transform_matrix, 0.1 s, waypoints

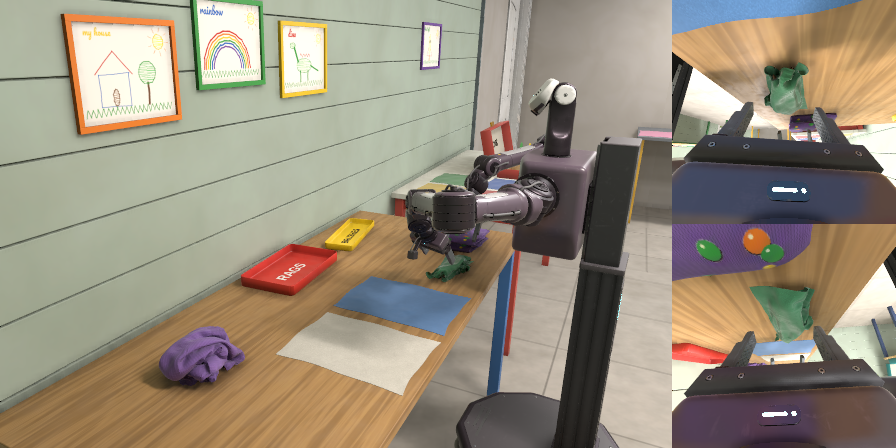R 348 -116 869, 0 65 -76, -100 -2 -1, 84. L 347 103 870, -8 -67 -74, 97 -21 8, 87. Base. Camera -196 1641 1486, 49 -82 -31, -86 -51 0
right matrix: 0.019 -1.000 -0.003 0.348 -0.757 -0.016 0.653 -0.116 -0.653 -0.011 -0.757 0.869; gripper: 0.084
left matrix: 0.208 0.975 -0.080 0.347 0.715 -0.208 -0.667 0.103 -0.667 0.082 -0.740 0.870; gripper: 0.087
base: 0.000 0.000 0.000

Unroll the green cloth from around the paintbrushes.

right matrix: 0.021 -1.000 -0.007 0.349 -0.785 -0.021 0.619 -0.115 -0.619 -0.008 -0.786 0.868
left matrix: 0.281 0.954 -0.101 0.348 0.722 -0.280 -0.633 0.104 -0.632 0.105 -0.768 0.868; gripper: 0.084
